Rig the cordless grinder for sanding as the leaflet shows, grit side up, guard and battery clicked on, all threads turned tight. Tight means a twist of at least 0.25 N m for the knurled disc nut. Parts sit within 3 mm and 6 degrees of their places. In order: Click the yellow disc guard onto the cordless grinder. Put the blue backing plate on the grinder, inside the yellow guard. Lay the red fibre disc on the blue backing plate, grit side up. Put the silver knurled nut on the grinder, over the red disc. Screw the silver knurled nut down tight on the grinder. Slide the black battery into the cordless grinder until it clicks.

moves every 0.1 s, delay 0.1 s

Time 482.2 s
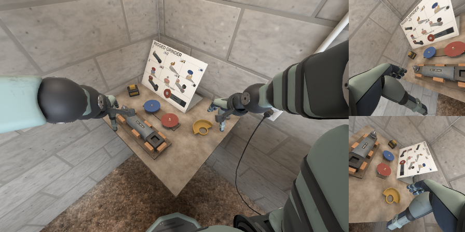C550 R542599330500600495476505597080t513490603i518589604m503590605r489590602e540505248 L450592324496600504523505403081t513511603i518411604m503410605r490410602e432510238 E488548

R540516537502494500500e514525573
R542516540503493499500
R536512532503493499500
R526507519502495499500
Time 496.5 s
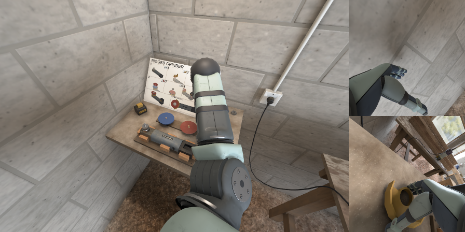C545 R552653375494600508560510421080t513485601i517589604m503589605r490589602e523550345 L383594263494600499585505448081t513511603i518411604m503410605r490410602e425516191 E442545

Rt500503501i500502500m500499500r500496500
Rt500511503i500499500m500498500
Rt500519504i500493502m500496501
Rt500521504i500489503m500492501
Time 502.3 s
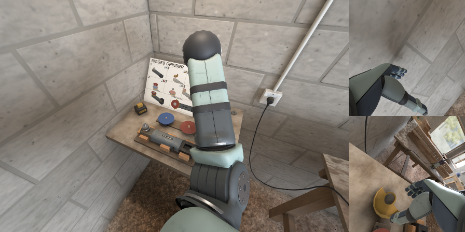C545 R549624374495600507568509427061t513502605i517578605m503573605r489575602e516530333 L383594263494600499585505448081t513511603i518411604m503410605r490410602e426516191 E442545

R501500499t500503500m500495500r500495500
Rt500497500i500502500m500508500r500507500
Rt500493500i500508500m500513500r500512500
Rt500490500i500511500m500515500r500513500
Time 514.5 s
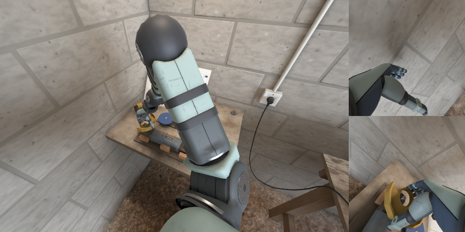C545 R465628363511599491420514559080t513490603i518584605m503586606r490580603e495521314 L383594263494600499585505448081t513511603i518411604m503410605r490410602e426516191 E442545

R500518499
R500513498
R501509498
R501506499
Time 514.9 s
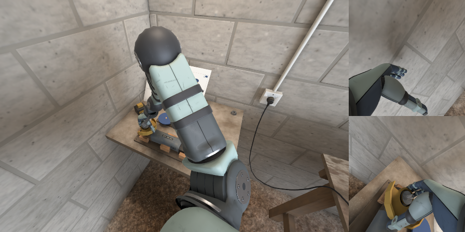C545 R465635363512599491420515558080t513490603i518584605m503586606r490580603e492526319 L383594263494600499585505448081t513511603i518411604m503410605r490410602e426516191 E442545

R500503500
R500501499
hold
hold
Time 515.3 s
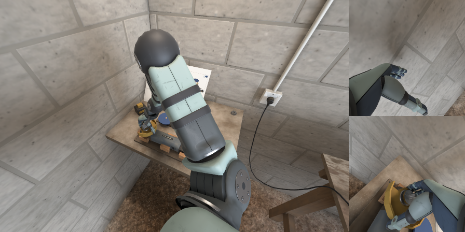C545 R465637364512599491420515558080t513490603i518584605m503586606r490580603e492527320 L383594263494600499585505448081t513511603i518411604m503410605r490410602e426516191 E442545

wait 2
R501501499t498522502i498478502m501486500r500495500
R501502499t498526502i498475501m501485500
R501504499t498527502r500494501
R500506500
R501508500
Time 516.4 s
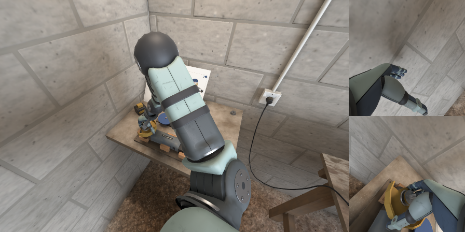C544 R464638365511599492420513559080t513490603i518584605m503585605r489579603e490528322 L383594263494600500585505448081t513511603i518411604m503410605r490410602e425516193 E442545

hold
R500510501
R500507501
R500504501
R500500501
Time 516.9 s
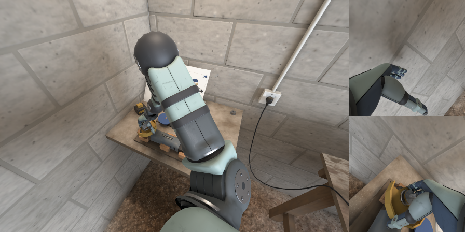C544 R464638365512599491420514558080t514492603i518585605m503587605r489580602e490528322 L383594263494600499585505448081t513511603i518411604m503410605r490410602e425516193 E442545

R500498501
R499497501
R499496500
hold
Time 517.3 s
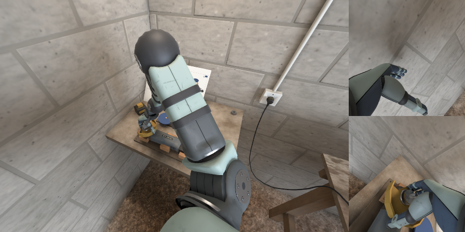C545 R465637363512599491420515558080t514492604i518585605m503587605r489581602e492527320 L383594263494600499585505448081t513511603i518411604m503410605r490410602e425516191 E442545

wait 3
R499495501
R499494501
R498492501
R498491501
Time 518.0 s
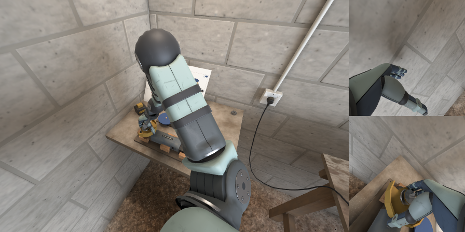C545 R465637363512599490420515558080t514493604i519586605m503588605r489581602e492527320 L383594263494600499585505448081t513511603i518411604m503410605r490410602e426516191 E442545

R498491501
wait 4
R498492502
R498493502500500500500
hold
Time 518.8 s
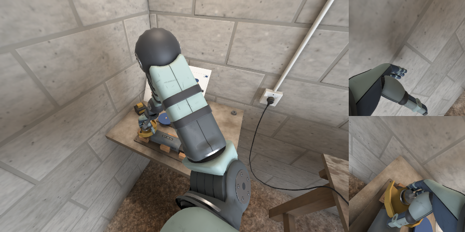C545 R466637363512599490420515558080t514493604i519585605m503588605r489581602e492526319 L383594262494600499585505448081t513511603i518411604m503410605r490410602e426516190 E442545

R498493502500500500500
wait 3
R498494502t499537499i498472502m501484500r501494500
R498496502t499539498i498471501m501483500
R498498502r501493500
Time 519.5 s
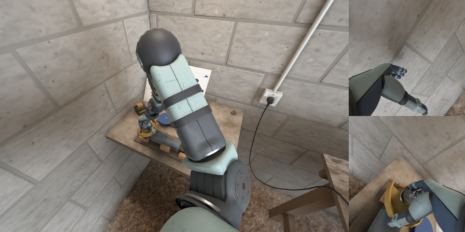C545 R465637363511599490420515558080t515493604i519585605m503587605r489581602e493527320 L383594263494600499585505448081t513511603i518411604m503410605r490410602e426516191 E442545

R498499502
R498502502500500500500
R498504502t498539498
R498506502
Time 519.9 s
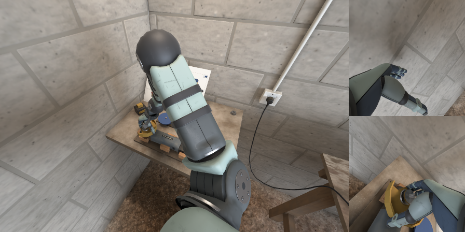C545 R465637364511599491420514558080t515493604i519585605m503587605r489581602e492527321 L383594263494600499585505448081t513511603i518411604m503410605r490410602e425516192 E442545

R498508503
R498509503t500540498i498473501m501484500
R498510503
hold
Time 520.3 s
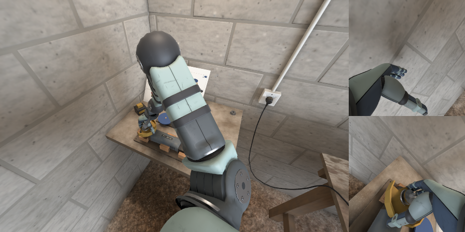C544 R464638365510599491420514558080t515493604i519585605m503587605r489580602e491528323 L383594263493600500585505448081t513511603i518411604m503410605r490410602e424516193 E442545

hold
R498508502
R498505502
R498501502
R498497502
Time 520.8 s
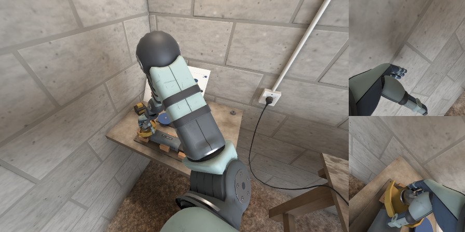C544 R464637365511599491420514558080t515493604i519585605m503587605r489580602e491528323 L383594263493600499585505448081t513511603i518411604m503410605r490410602e424516193 E442545

R498494502
R498492502
hold
hold
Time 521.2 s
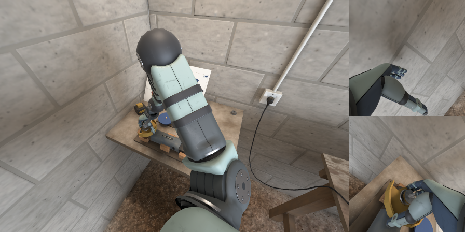C545 R465637363511599490420515558080t515493604i520585605m503587605r489580602e493527320 L383594263494600499585505448081t513511603i518411604m503410605r490410602e425516191 E442545

hold
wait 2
R497491502 L500500498
R497489502
R497488502
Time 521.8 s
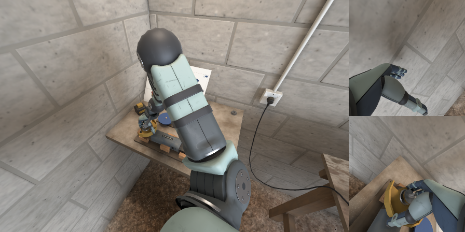C545 R466637363511599490420515558080t515493604i520585605m503587605r489580602e493527320 L383594263494600499585505448081t513511603i518411604m503410605r490410602e426516191 E442545

R497487502
hold
Rr500504500
Rt502545497i498476496m500485499r500494500
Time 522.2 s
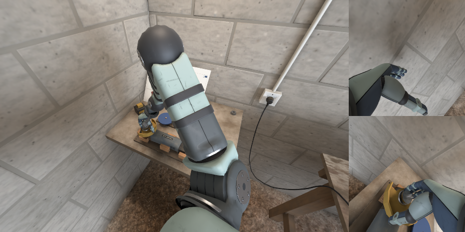C545 R465634364510599490420514558068t514497604i519575607m503580605r490575602e493525320 L383594263493600499585505448081t513511603i518411604m503410605r490410602e425516192 E442545

Rm500486499r500494500
Rt502547497r500495500
Rt502548496i498480497m501488499r500497499
Rm501489499r500499500
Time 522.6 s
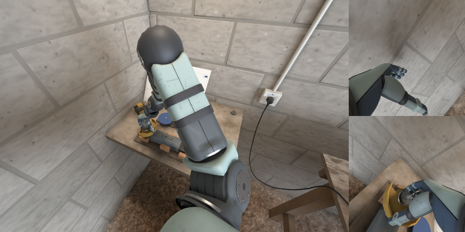C545 R465634363511599490419515558067t514496605i520573606m503578605r490571602e493525320 L383594263494600499585505448081t513511603i518411604m503410605r490410602e425516192 E442545

R500500500500500500500t502547496r500501500
Rm500488499r500502500
Rt503547496r500499500
Rt503546496m501487499r500494500
hold
Ri498479497r500499500
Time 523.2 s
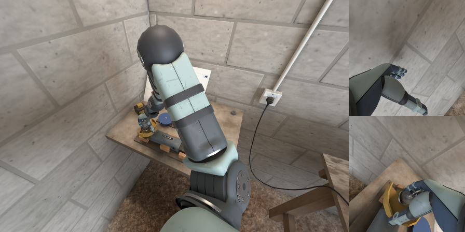C545 R465634363511599490419514557067t514496605i520573606m503579605r489570602e493525320 L383594263494600499585505448081t513511603i518411604m503410605r490410602e425516192 E442545

Rr500503500
Rr500502500
Rr500497500
Rr501494499
Rr501496499
Rr500502500
Rt504546496r500503500
Rr500501500
Ri497478497r500495500
Rr500494500
Rt504545496r500498500
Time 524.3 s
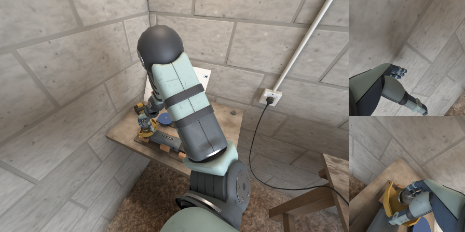C545 R465634363511599490419514557067t514497605i520574606m503579605r489572602e493525320 L383594263494600499585505448081t513511603i518411604m503410605r490410602e425516192 E442545

Rr500503500
hold
Rr501499500
Rr501494500
hold
Rr500499500
Rr500502500
Rt504545497r500501500
Rr500497500
Rr500495500
Rr500497500
Rt505545497r500501500
Rr500502500
Rr501500500
Rr501496500
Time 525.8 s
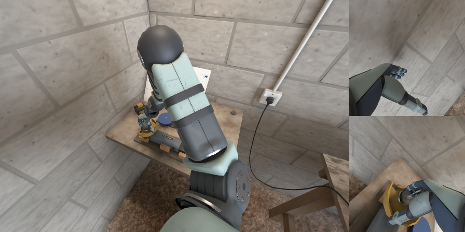C545 R465634363511599490419514557067t514497605i520574606m502579605r489571602e493525320 L383594263494600499585505448081t513511603i518411604m503410605r490410602e425516192 E442545

Rt505544497
Rr500498500
Rr500501500
hold
Rr500499500
Rr500496499
hold
Rr500501500
Rr500503500
hold
Rr501497500
Rr501494500
hold
Rr500501500
Rr500503500
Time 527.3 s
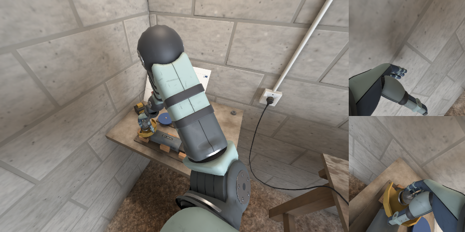C545 R465634363511599490419514557067t514496605i520574606m502579605r489571602e493525320 L383594263494600499585505448081t513511603i518411604m503410605r490410602e425516192 E442545

Rt503533500i498483499m501490500r500502500
R499499501t501511502i499494500m500497500r500499500
Rt500499500i500501500m500501500
R499498501r500499500
R500495500t500501500i500501500m500502500r500501500
R501488499t500502500i500502500m500502500
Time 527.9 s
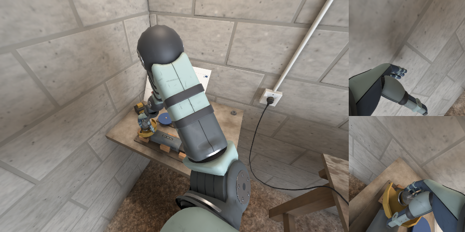C545 R465634363511599490419515557072t514492604i520574606m502580605r489571602e494525319 L383594263494600499585505448081t513511603i518411604m503410605r490410602e426516191 E442545

R502480500t501500500i500503500m500504500r500503500
R506471506501499501500t500494498i499509500m500508500r500509500
R513466515501497502500t499490495i499515497m501511498r500513500
R524474531502495503500t497488494i499516495m501512497r500519497
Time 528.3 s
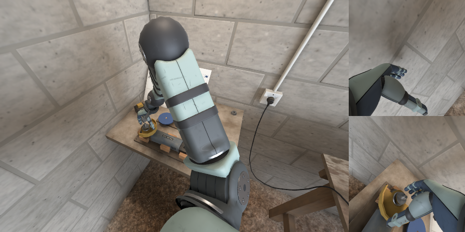C545 R466627364510599491419514557077t515492604i520579606m502584605r489575602e497521316 L383594263494600499585505448081t513511603i518411604m503410605r490410602e426516191 E442545

R533488545504494504500t499487493i499514493m501511495r500518494
R538497553504493505500t498487492i499512492m500511493r500515494
R538503552504493505500t499490492i499511493m500510493r500513493
R531514541504494504500t500494495r500509494
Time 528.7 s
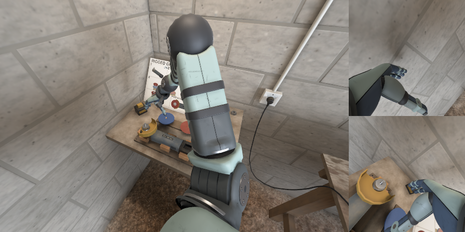C545 R478620382505600495414507550080t513477596i518598599m503599600r489597598e510523325 L383594263494600499585505448081t513511603i518411604m503410605r490410602e426516191 E442545

R522526528503496503500t501498498
R512534514502498502500t501501501i500501499
R504536504501499501500t500502502
R500531499
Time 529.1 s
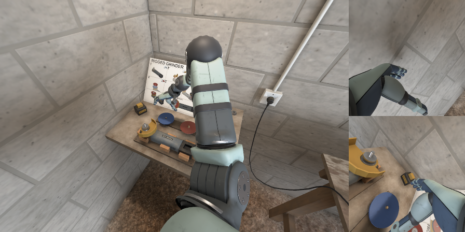C545 R487630395501600499411501545080t513471592i518605594m503605595r489606592e518535337 L383594262494600499585505448081t513511603i518411604m503410605r490410602e425516190 E442545

R500523498
R500512498
R500503498
hold
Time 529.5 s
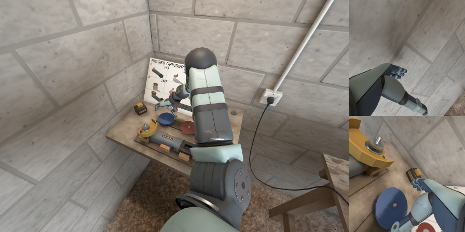C545 R487640395501600499410501544080t513473594i518605594m503606595r489606592e518542341 L383594262494600499585505448081t513511603i518411604m503410605r490410602e426516190 E442545

hold
hold
R500505499
R501512498
R501518498501500500500
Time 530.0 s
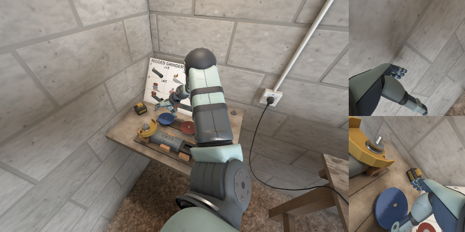C545 R487641395501600499410501544080t512473594i518605594m503606595r489606592e518542341 L383594263494600499585505448081t513511603i518411604m503410605r490410602e425516191 E442545

R501520498
R501517499
R500511499
R500504498
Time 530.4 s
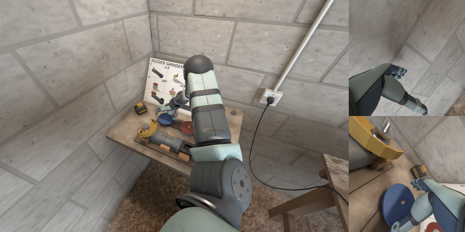C545 R488649395501600500410501544080t512473594i518605594m503606595r489606592e518548344 L383594262494600499585505448081t513511603i518411604m503410605r490410602e425516191 E442545

R500501498
hold
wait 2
Rt500503502i500496503m500496503r500497503
Rt500505503i500494504m500495504r500495504
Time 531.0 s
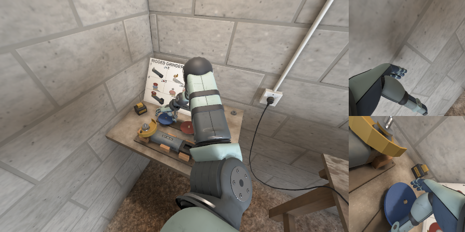C545 R487651395501600500410501544080t512473594i518605594m503606595r489606592e518549344 L383594262494600499585505448081t513511603i518411604m503410605r490410602e425516191 E442545

Ri500494504m500495504r500495504
Rt500503502i500495504m500494504r500494504
Ri500495503m500494503r500494504
Rt500502501i500494503m500494503r500494503
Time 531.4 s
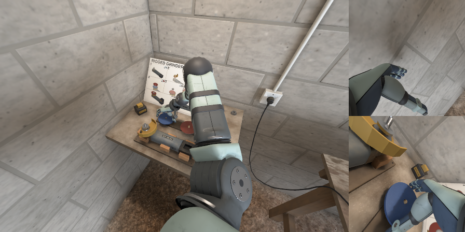C545 R488651395501600500410501544080t513478597i518599599m503600600r489600596e518549344 L383594262494600499585505448081t513511603i518411604m503410605r490410602e425516191 E442545

Rt500503502i500493504m500495503r500494503
Rt500504502m500495503r500495503
Rt500504502i500495502m500495502r500496503
Rt500504502i500498501m500495502r500495502
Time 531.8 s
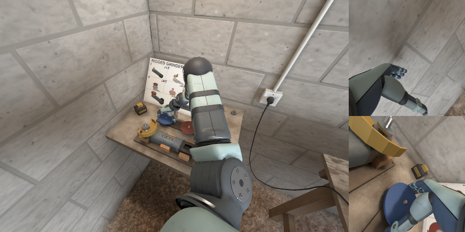C545 R487651395501600500410501544080t513481599i518593603m503593604r489593600e518549344 L383594262494600499585505448081t513511603i518411604m503410605r490410602e425516191 E442545

Rt501500500i500497501m500499500r500494501
Rt500504501i500495502m500499500r500495500
R501499498t499505501i500493502m500498500
Rt499506502m500497501r500499500
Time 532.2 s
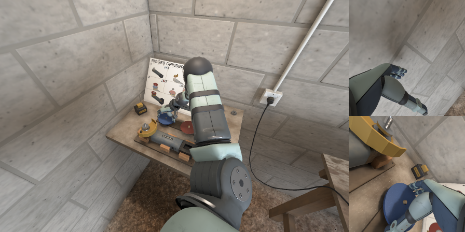C545 R487650395501600500410500544080t513483600i518592603m503592604r489587602e518549344 L383594262494600499585505448081t513511603i518411604m503410605r490410602e426516191 E442545

Ri499493502m500496501r500498501
hold
Rt499504501
hold
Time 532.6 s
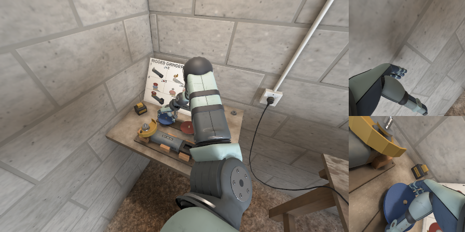C545 R488650395501600500410501544080t513485601i518591603m503591605r489588602e518549344 L383594262494600499585505448081t513511603i518411604m503410605r490410602e426516191 E442545

hold
R501495498
R502491498
R502484498
R502479498
R501472498
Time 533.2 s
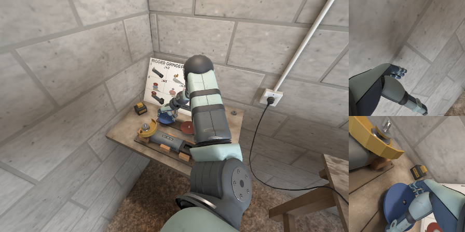C545 R488648394501600500410501544080t513485601i518591603m503592605r489588602e518547343 L383594262494600499585505448081t513511603i518411604m503410605r490410602e426516190 E442545

R500468498
R499467499
R499468498t498504501r501499500
R498466497500501500500
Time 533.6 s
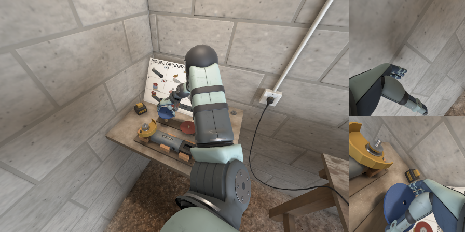C545 R488636395501600500410501544080t513485600i518591603m503591605r489587602e518539339 L383594262494600499585505448081t513511603i518411604m503410605r490410602e425516191 E442545

R495465493500503500500
R485470481500511500500
R473477468500519500500
R462487457500526500500
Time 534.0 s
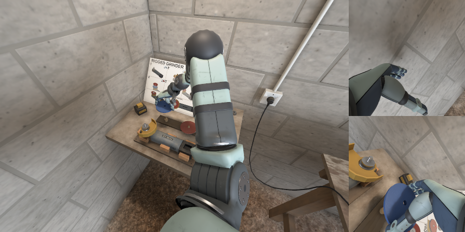C545 R485623391501600500414500551080t512484600i518591603m503591605r490588602e516528331 L383594262494600499585505448081t513511603i518411604m503410605r490410602e425516190 E442545

R457495452500529500500
R458502452500529500500
R463507457500526500500
R477513472500517500500
